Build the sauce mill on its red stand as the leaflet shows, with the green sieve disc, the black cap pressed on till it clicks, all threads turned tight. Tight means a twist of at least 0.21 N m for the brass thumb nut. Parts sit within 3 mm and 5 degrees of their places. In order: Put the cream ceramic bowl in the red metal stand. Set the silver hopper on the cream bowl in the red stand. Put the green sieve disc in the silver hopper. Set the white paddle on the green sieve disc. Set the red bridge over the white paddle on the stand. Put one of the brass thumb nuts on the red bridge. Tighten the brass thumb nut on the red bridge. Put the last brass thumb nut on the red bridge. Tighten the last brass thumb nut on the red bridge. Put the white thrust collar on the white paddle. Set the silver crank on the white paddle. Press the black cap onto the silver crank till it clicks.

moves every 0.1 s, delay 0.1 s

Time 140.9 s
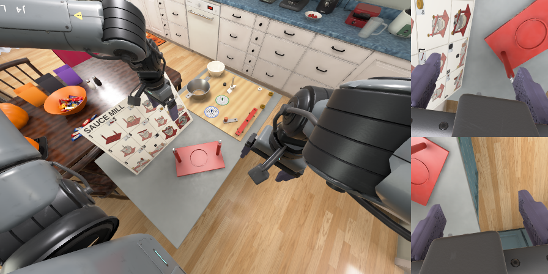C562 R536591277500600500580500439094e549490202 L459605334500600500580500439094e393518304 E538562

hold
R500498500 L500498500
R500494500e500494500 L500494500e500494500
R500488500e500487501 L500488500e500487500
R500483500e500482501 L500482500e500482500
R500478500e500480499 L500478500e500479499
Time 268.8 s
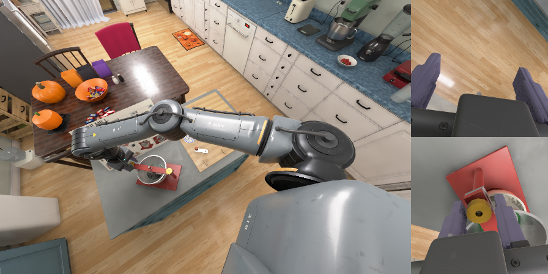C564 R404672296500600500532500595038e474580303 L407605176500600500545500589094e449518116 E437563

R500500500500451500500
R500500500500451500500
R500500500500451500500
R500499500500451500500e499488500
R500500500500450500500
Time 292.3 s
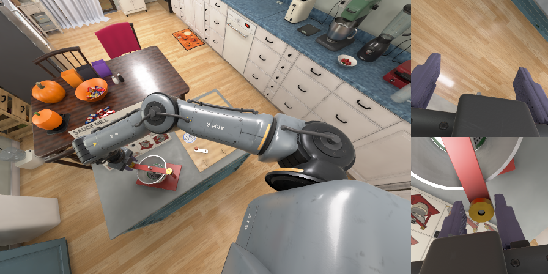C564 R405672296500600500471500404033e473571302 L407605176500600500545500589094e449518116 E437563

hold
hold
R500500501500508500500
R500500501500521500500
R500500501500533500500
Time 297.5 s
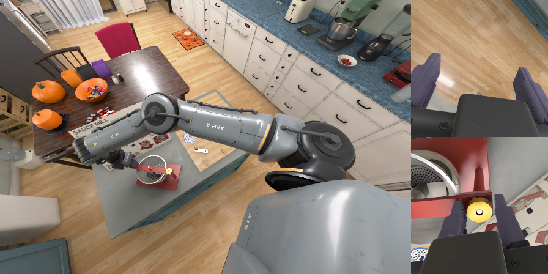C564 R405673296500600500400500497038e473572302 L407605176500600500545500589094e449518116 E437563

R500500500500451500500e499498499
R500500500500450500500e501502500
R500500500500450500500e500501500
R501500500500455500500e499499501
R500500500500462500500
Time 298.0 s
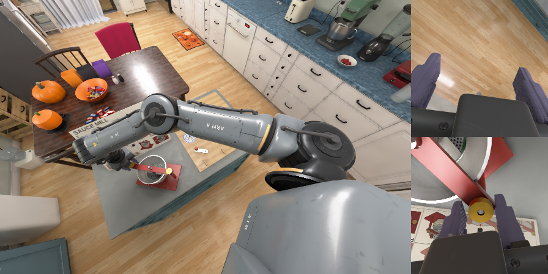C564 R405673296500600500444500417038e472572302 L407605176500600500545500589094e449518116 E437563

R500500500500474500500e500500500
R500500500500489500500
R500500501500498500500
hold
R500500500500500500462
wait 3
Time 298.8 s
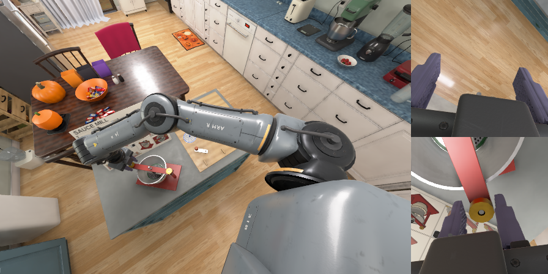C564 R405673296500600500472500404038e472571302 L407605176500600500545500589094e449518116 E437563

hold
hold
hold
hold
R500500501500507500500
R500500501500520500500
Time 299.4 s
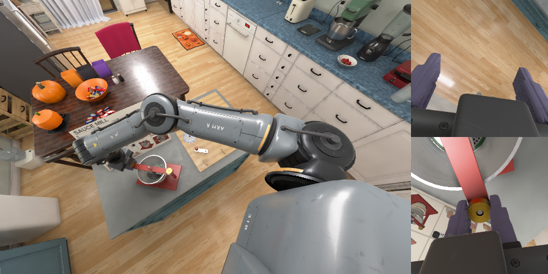C564 R404673296500600500472500404027e472571302 L407605176500600500545500589094e449518116 E437563

R500500501500533500500
R500500501500542500500
R500500501500546500500
R500500501500548500500
R500500501500548500500
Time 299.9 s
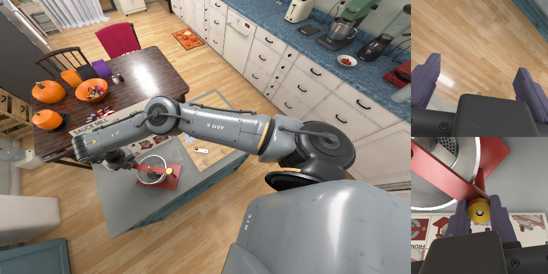C564 R404673296500600500420500440027e473576302 L407605176500600500545500589094e449518116 E437563

R500500501500548500500
R500500501500547500500
R500500501500547500500e500504500
R500500501500548500500e499498501
R500500501500548500500
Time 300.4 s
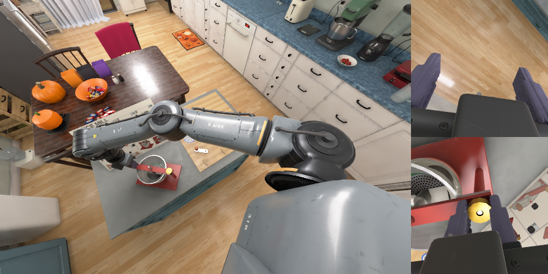C564 R405673296500600500404500527027e474580302 L407605176500600500545500589094e449518116 E437563

R500500501500548500500e499501499
R500500501500548500500e498498499
R500500501500548500500
R500500501500548500500e498501500
R500500501500547499500e499498498
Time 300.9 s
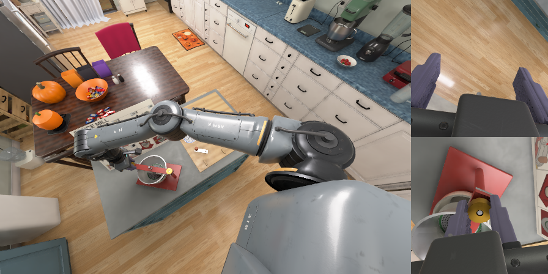C564 R405674296500600500465500594027e474581303 L407605176500600500545500589094e448518116 E437563

R500500501500547500500
R500500501500544500500e499501500
R499500501500537500500
R499500501500526500500
R500500501500513500500
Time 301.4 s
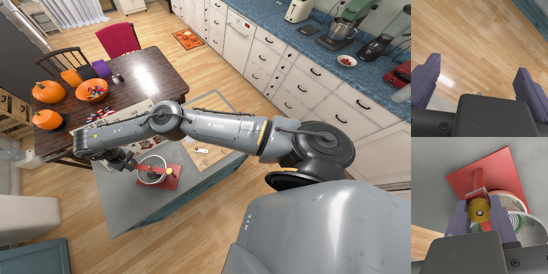C564 R405673296500600500545500589027e474581302 L407605176500600500545500589094e448518116 E437563

hold
hold
R500500501500501500517
hold
hold
hold
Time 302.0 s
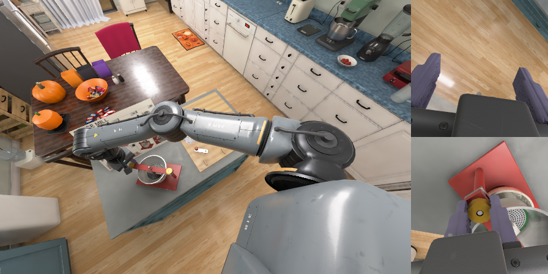C564 R405673296500600500554501584027e474581302 L407605176500600500545500589094e449518116 E437563

hold
hold
hold
hold
hold
R500495500
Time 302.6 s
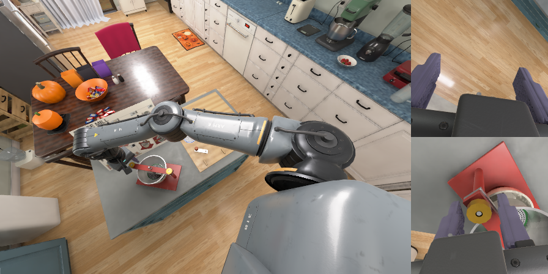C564 R405673296500600500555500584044e474581302 L407605176500600500545500589094e448518116 E437563

R500489500
R501479502e502482512
R505473505500499500508e505473520
R520481517501497500500e515473538
R535494527500496499500e526482549
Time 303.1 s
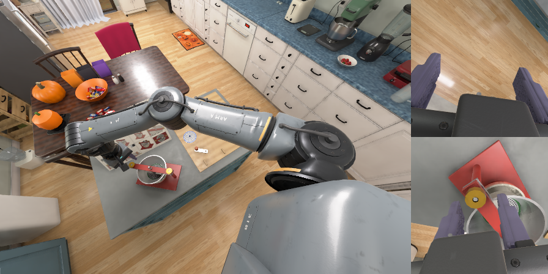C564 R406663298499600500554500584044e475574308 L407605176500600500545500589094e449518116 E437563

R543501532499495499500e531491552
R542501532500495500500e534494548
R544502531500495500500e537497544
R544502530499495500500e539496539
R544503529500495499500
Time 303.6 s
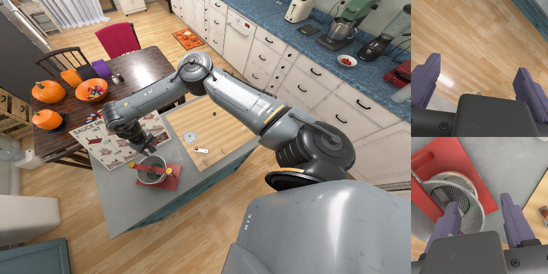C564 R430664315499600500546500589052e493568335 L407605176500600500545500589094e449518116 E437563

R544505528500494499500
R546506527500494500500
R546505527500495500500
R545506526500495500500
R546507526500495499500e543498518
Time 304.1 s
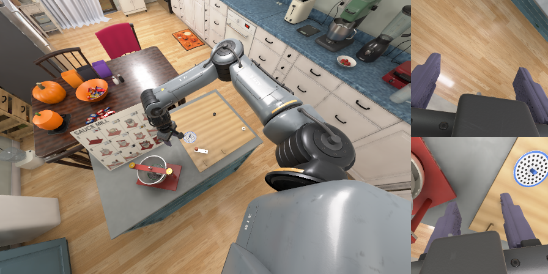C564 R455667331499600500536500593052e516568351 L407606176500600500545500589094e448518116 E437563

R547507524500495499500
R547507523500495500500
R546508523500495500500
R548510522500495499500
R548510521500495500500
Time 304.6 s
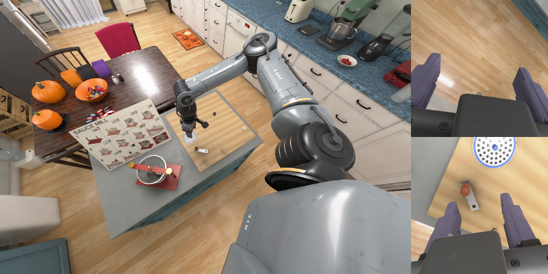C564 R481670344500600500526500596052e542568359 L407604176500600500545500589094e449518116 E437563

R548510520500495500500
R548511519500495500500
R548512518500494500500
R549513517500495500500
R549513516500495500500
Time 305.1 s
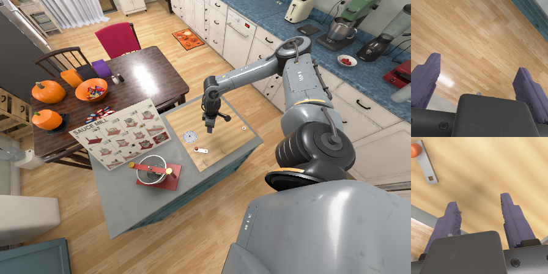C564 R508677355499600500516500599052e569570358 L407605176500600500545500589094e449518116 E437563

R549513516500495500500
R549514515500495499500
R549514515500495500500
R549514514500495500500
R550514514500495500500
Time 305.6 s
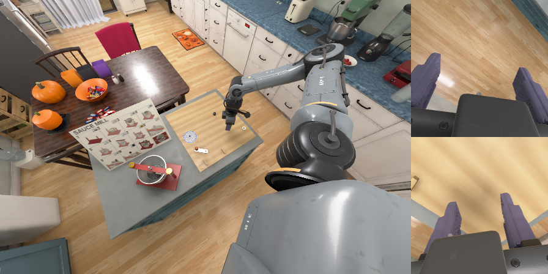C564 R535684364500600500506500600052e591571351 L407604176500600500545500589094e449518116 E437563

R549514514501495500500e527499482
R548514513501495500500e523500484
R544515512500496500500e516500488
R535517510500497500500e506497496
R522519507500498500500e495495504
